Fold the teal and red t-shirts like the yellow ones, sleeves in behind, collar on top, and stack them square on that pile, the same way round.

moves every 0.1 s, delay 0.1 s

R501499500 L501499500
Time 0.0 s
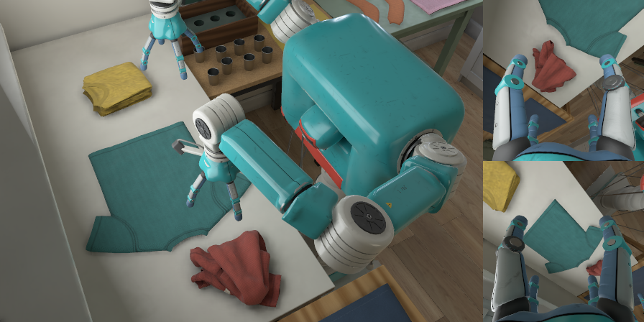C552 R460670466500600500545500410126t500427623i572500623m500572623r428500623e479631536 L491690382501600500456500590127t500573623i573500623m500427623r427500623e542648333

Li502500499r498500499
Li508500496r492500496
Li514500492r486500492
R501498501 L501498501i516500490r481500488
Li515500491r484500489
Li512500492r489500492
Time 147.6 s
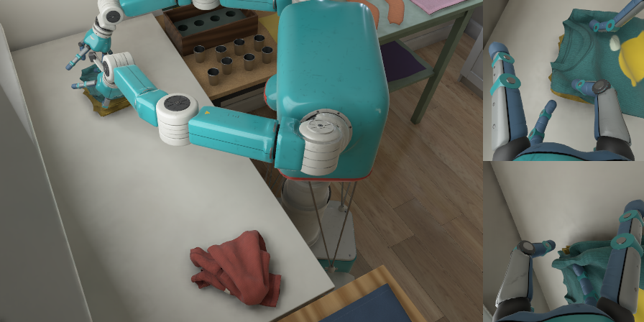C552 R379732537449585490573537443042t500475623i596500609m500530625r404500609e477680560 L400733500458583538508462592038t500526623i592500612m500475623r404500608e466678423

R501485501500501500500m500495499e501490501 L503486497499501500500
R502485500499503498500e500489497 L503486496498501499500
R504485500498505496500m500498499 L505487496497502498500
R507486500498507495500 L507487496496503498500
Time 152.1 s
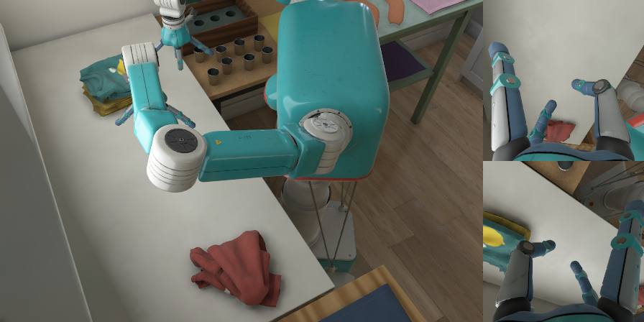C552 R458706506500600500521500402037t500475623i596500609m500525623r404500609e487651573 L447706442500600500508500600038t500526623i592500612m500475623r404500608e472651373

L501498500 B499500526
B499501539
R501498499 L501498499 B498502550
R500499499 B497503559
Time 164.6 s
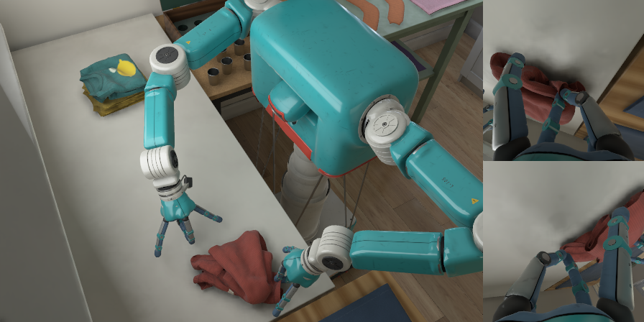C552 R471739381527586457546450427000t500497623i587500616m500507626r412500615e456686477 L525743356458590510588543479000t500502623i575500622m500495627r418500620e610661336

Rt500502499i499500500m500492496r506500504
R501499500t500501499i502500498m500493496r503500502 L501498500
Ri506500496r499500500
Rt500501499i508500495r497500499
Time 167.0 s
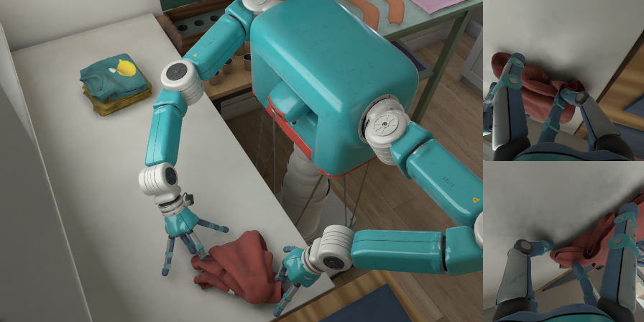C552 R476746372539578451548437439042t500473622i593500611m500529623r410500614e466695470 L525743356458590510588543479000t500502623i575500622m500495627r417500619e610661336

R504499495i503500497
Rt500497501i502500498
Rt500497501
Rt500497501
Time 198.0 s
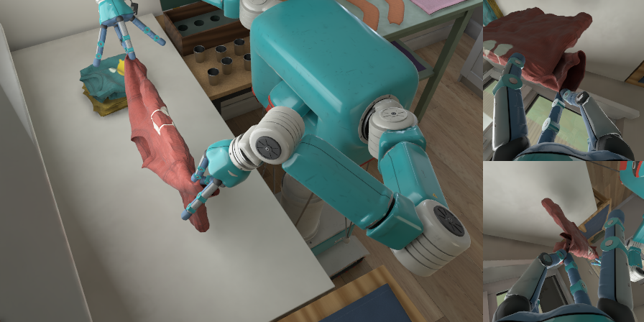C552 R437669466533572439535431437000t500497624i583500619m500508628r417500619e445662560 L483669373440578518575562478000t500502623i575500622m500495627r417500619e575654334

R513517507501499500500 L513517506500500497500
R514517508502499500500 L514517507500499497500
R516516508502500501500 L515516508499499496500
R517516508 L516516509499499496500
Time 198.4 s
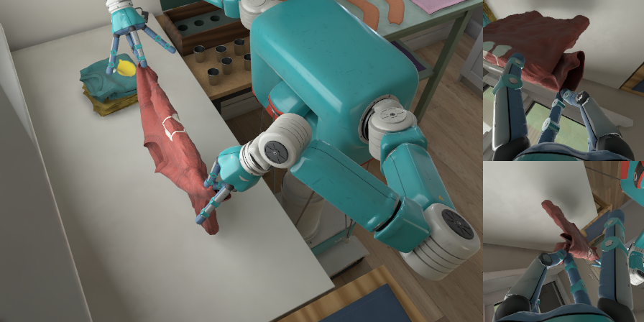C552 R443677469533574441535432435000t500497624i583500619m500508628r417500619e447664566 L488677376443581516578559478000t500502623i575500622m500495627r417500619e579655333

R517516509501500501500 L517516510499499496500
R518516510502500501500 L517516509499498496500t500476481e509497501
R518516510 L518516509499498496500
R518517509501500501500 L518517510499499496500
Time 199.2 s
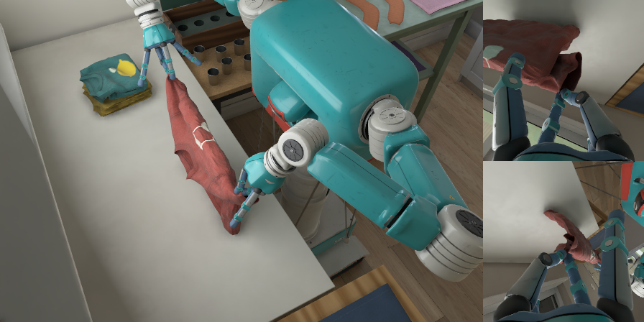C552 R458693476531577444537436433000t500497624i583500619m500508628r417500619e455663577 L503693383453588511585548480000t500502623i575500622m500495627r417500619e585656333

R515521508502500501500 L514521507499498496500
R511521506502500501500 L510522505500499497500
R504523502502500501500 L504523502500500498500
R498523499502500501500 L498524499
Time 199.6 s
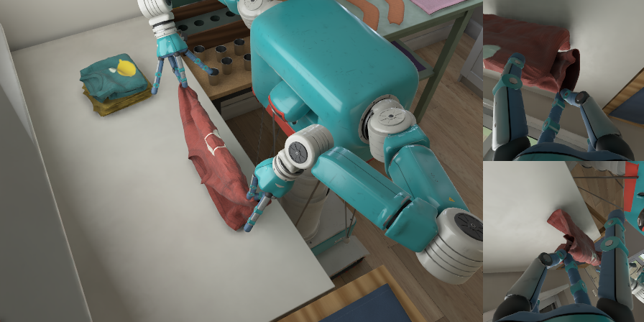C552 R464704479530579447538439431000t500497624i583500619m500508628r417500619e456665579 L509704386457590509588544481000t500502623i575500622m500495627r417500619e585659332

R493524497502500501500 L493524497
R490524495 L490524495500501500500
R489523495501500501500 L489522494
R488521494501500501500 L488521494e491512498
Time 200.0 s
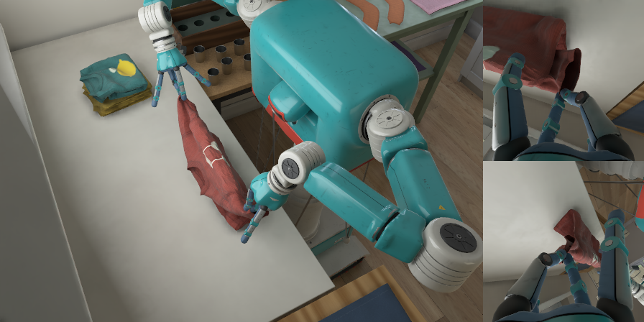C552 R460715477529581448539441429000t500497624i583500619m500508628r417500619e453671577 L505715384458590510588543480000t500502623i575500622m500495627r417500619e582665331

R488519494501500501500 L488520493e491509499
R487518494 L488519493500501500500e490511500
R487518494 L487518493
R487517493e494509491 L486517493
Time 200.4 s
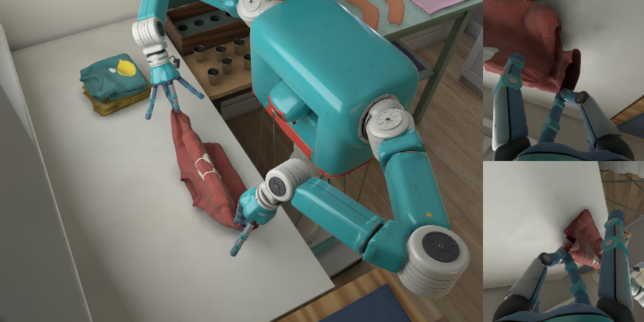C552 R454724474528582449539442429000t500497624i583500619m500508628r417500619e450677573 L500724381458590510588543479000t500502623i575500622m500495627r417500619e577670330

R486515493501500501500 L486515492
R486515493 L487515493499501500500
R487515493 L487514493
R487514494 L487514493
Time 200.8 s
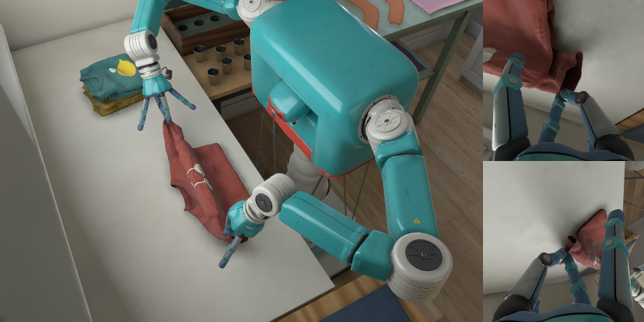C552 R448732471528582450540443428000t500497624i583500619m500508628r417500619e447681568 L493732378458590510588543478000t500502623i575500622m500495627r417500619e573675330

R488513495 L488513494
R489513495 L489512494
R489512495 L490512494500501501500
R489511495 L490512494
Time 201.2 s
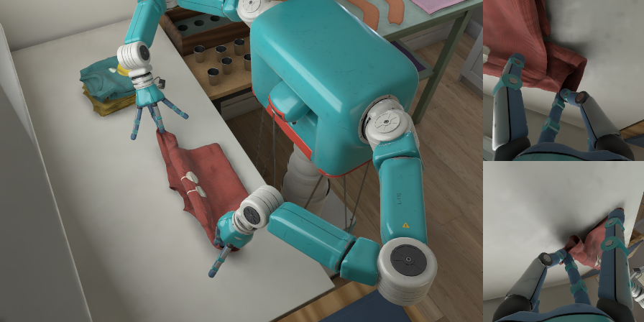C552 R443738468528582450540443428000t500497624i583500619m500508628r417500619e445685565 L488738375458590510587543478000t500502623i575500622m500495627r417500619e570679331

R490511495 L490511495
R491510495 L491509496500501500500
R492509496 L492509496
R492508496 L492509495
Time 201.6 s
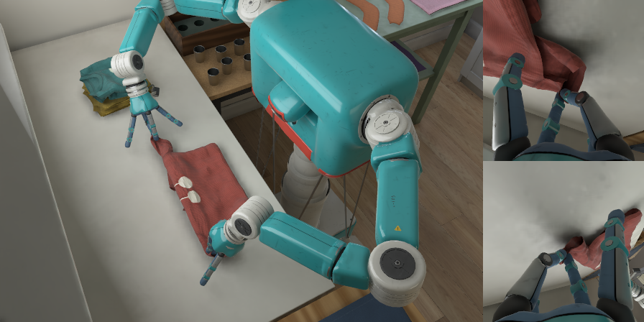C552 R438743466528582450540443428000t500497624i583500619m500508628r417500619e444689562 L483743373458590511587544477000t500502623i575500622m500495627r417500619e567683331

R493508496 L493508496
R493507497 L494506497
L496503498
R499500500
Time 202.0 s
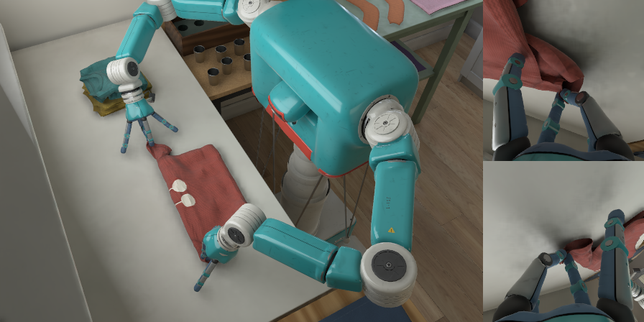C552 R435747464528582450540443428000t500497624i583500619m500508628r417500619e444691559 L480747372458590511587544477000t500502623i575500622m500495627r417500619e565685332

hold
hold
R498492499 L498492499
R495486497 L496485498
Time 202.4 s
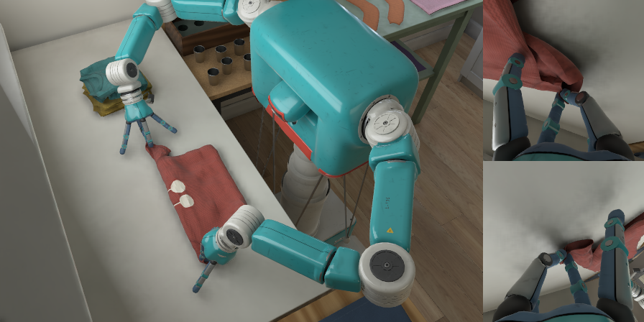C552 R434747464527582450540443428000t500497624i583500619m500508628r417500619e444691559 L479747371458590511587544477000t500502623i575500622m500495627r417500619e565684332

R493482497 L494482497
R493482496 L492482496
R491481495 L491481495
R490482495 L490482495
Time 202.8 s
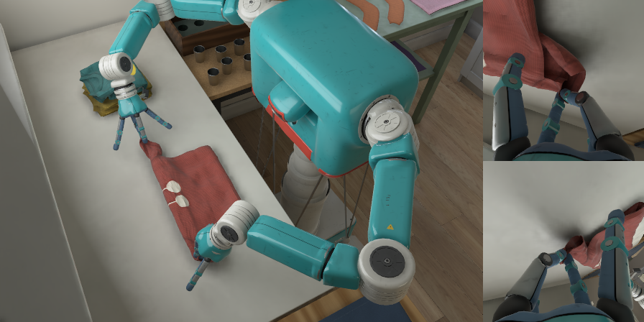C552 R430739462527582450540443428000t500497624i583500619m500508628r417500619e442689557 L476739370458590511587544477000t500502623i575500622m500495627r417500619e563681332

R489482495 L489482494
R487483493 L488483494
R484484491e495492486 L484483492
R482485491 L481484490
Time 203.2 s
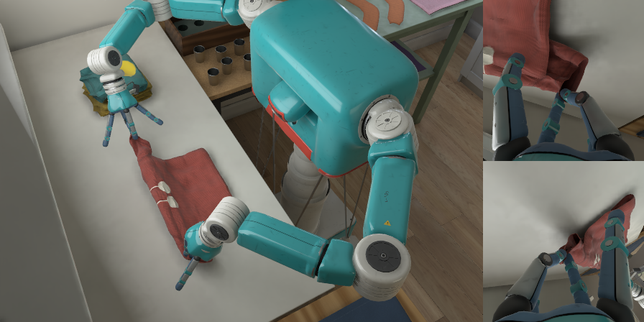C552 R424732459528582450540443428000t500497624i583500619m500508628r417500619e440686552 L469732367458590511587544477000t500502623i575500622m500495627r417500619e559678333

R481486490 L481486490
R482488491 L483488491
R489493494 L489493494
R496499499 L496499498
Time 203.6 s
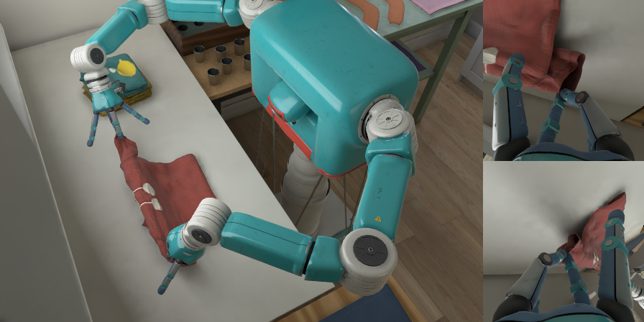C552 R417728455528582450540443428000t500497624i583500619m500508628r417500619e438685546 L462728363458590511587543477000t500502623i575500622m500495627r417500619e554677335

R503508502 L503508502
R508516504 L508516504
R511518506 L511518505
R512515507 L512516506
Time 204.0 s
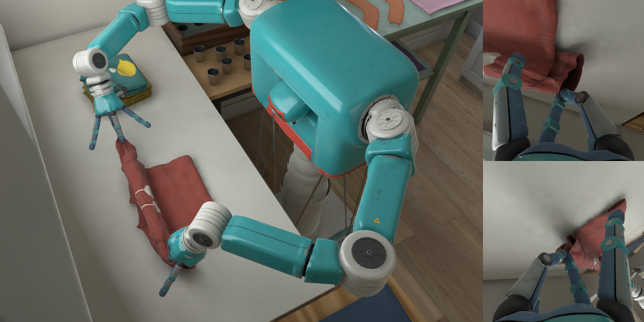C552 R419734457527582450540443428000t500497624i583500619m500508628r417500619e439688548 L464734364458590511587544477000t500502623i575500622m500495627r417500619e555680335

R515513508 L515514508
R517512509 L517512509
R517511509 L517510508
R516510508 L516510508
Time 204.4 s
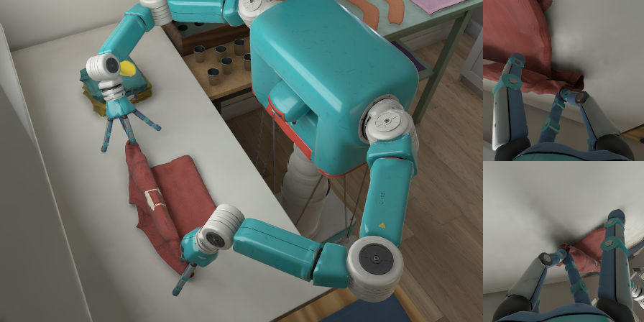C552 R426740460527582450540443428000t500497624i583500619m500508628r417500619e441690554 L471740367458590511587544477000t500502623i575500622m500495627r417500619e560682333

R514509508501500500500 L515510508
R514509507 L514509507
R513508507e503499509 L513508506
R511507506 L511507506
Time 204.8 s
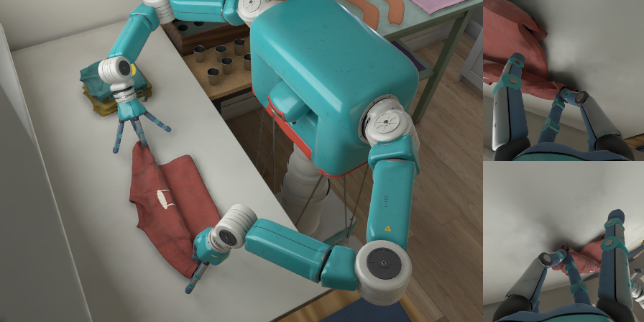C552 R432745463527583451540444428000t500497624i583500619m500508628r417500619e443691558 L477745370458590511587544477000t500502623i575500622m500495627r417500619e564684332

R510505505 L510506505
R509505505 L508505505
R505503503 L505502503
R502500501
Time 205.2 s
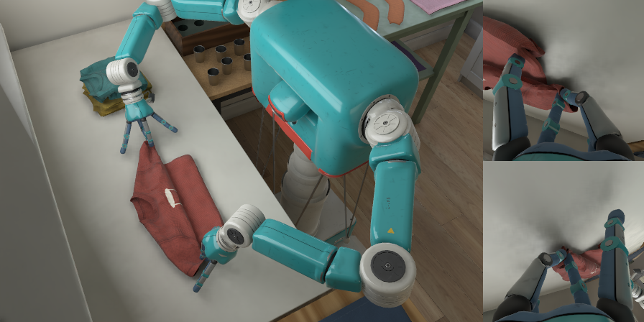C552 R435747465527583451540444428000t500497624i583500619m500508628r417500619e444691560 L480747372458590511587544477000t500502623i575500622m500495627r417500619e565685332

hold
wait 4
Rt500522483i503500498m500460469r497500498 Lt500479484i502500499m500540469r497500498
Rt500506492i504500497m500480485r496500497 Lt500496494i510500495m500522485r496500497
Rt500486499i509500494m500506495r491500493 Lt500515499i515500491m500497494r491500493
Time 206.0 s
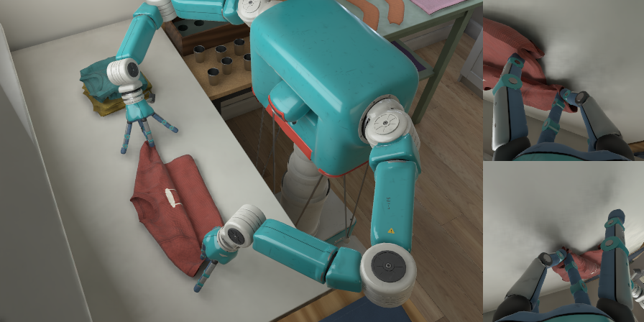C552 R435747465527583451540444428000t500496624i584500618m500507628r416500618e444691560 L480747372458590511587544477000t500502623i578500621m500494628r416500618e565685332

Rt500481500m500518496 Lt500521501i514500491m500485495r492500494
Rt500479501i508500494m500522496 Lt500522501i511500492m500475497r492500494
Rm500517499 Li508500494m500477499
Rt500494500m500508500 Lt500505500m500488500
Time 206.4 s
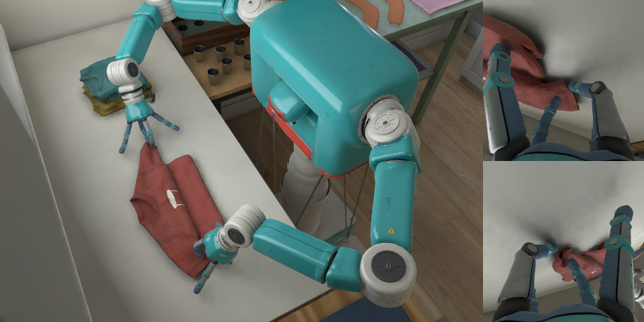C552 R435747465527583451540444428033t500477623i590500614m500524623r412500616e444691560 L480747372458590511587544477034t500525623i592500611m500478623r411500614e565685332

Ri503500497m500501501r495500496 Li504500497m500497500
Ri503500497 Lr497500497
Rt500498501m500499500 Lt500499500r497500497
R500498501 L501497500
R500495502t500497501 L501495500500500499500r496500497
R500491502501500501500r497500497 L501492500
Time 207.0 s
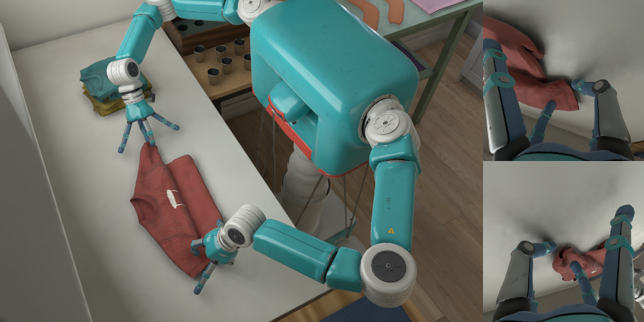C552 R435747465527583451540444428036t500475623i590500614m500525623r410500614e444690560 L480747372458590511587543477037t500525623i597500608m500475623r410500614e565685332

R500490501t500499500 L501491499500500499500e498492500
R501490501501500501500t500501500r498500498 L501490499r497500497
R501489501r496500497 L501490499499499499500r497500497
R500488501501500501500 L501489500499499498500r497500497
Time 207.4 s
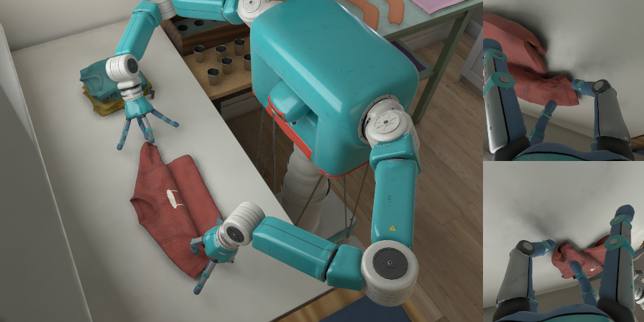C552 R435743465526584452540445427037t500474623i590500614m500525623r411500614e443688560 L481744371459591511588542477037t500525623i597500608m500475623r407500611e565682332

R500489501502500501500r496500497 L501489500r498500498
R500490501502499501500r497500497 L501488500500497498500
R500490500501498502500r497500497 L501487500501493496500
R500489499502496504500r497500497 L499485501502488494500r496500496
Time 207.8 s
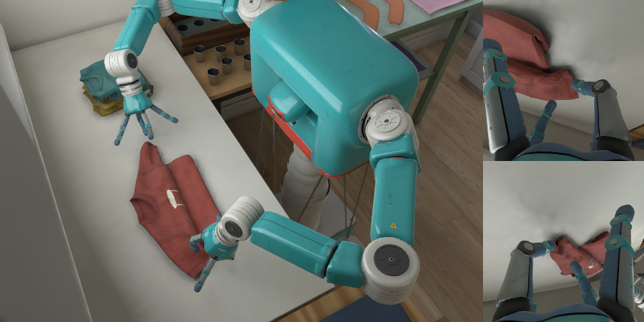C552 R435739466525585454542448426036t500475623i590500614m500525623r407500612e443686560 L481739371462592509590539480037t500525623i597500608m500475623r408500612e564679332

R499489499502494505500r498500498 L497483501504482492500
R499489498502492506500 L495482500505478491500
R498489497503492506500 L494482501505477490500
R498490496503492506500r498500498 L494483501504476490500
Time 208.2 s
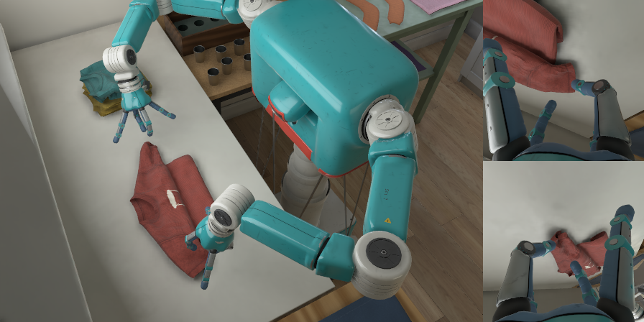C552 R434735465523589460553454429036t500475623i590500614m500525623r409500613e441683556 L479732371473596505596527509037t500525623i597500608m500475623r408500612e557675334

R498492497503491507500 L493486500505475490500
R498494497503491506500 L493489500505472491500
R499495496503491505500r496500497 L493491501504466493500
R500496496503491504500e496494486 L492493502503461495500
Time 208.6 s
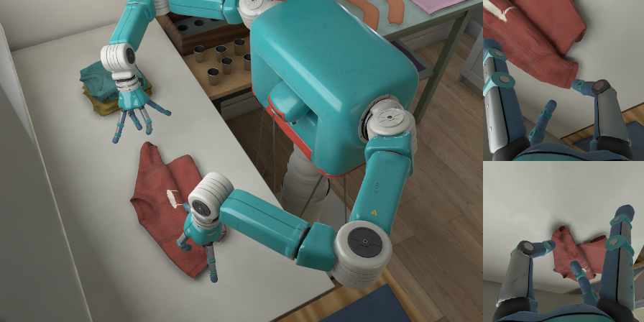C552 R433732463519592467566463435036t500475623i590500614m500525623r410500614e440681552 L476727371486599503587511549037t500525623i597500608m500475623r408500612e548673338

R500497496504491503500 L492495502502459495500
R500497495504490503500r497500497 L491495502502458495500
R500497494503490503500r497500497 L491496502502457495500e483495510
R500497494503491503500r497500497 L491496502502457496500e484495510
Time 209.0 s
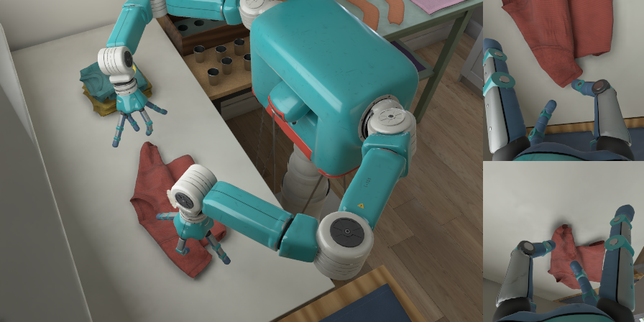C552 R432732461519595475577470444036t500475623i590500614m500525623r407500611e438680546 L472725372493600499542503591037t500525623i597500608m500475623r408500612e541671342

R501497495504490503500r498500498 L491497503502457496500e487497509
R501498494504490503500 L492498504502457496500
R500499493503490503500 L491499504502457497500
R500500493502491502500r498500498 L491500504501458498500
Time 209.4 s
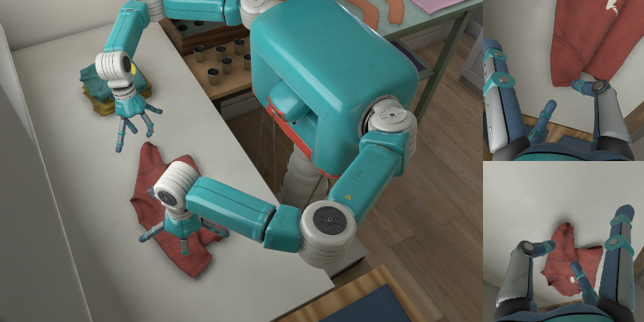C552 R432731459518597483586476454036t500475623i590500614m500525623r408500612e437679539 L468725373501600500477500597037t500525623i597500608m500475623r408500612e535671347

R500500493501491502500r498500498 L492501504500459497500
R500501492501490502500r498500498 L492502505500459497500
R500502492502491501500 L492503505500459498500
R500502492502491501500 L493504505500460498500
